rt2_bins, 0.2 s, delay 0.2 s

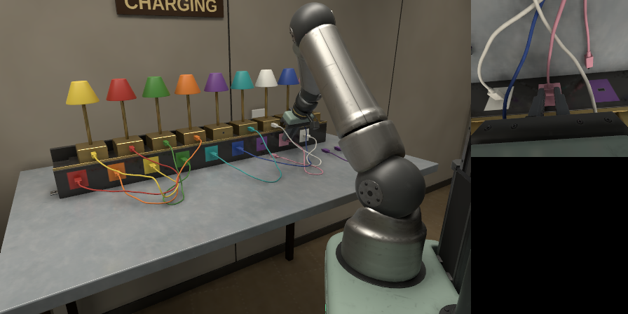R 281 -590 62, 38 -39 -84, 71 70 0, 17. Base. Camera 177 584 377, 24 -92 -32, -97 -25 -3

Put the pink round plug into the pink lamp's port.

0 128 129 128 128 128 128 184 128 128 128
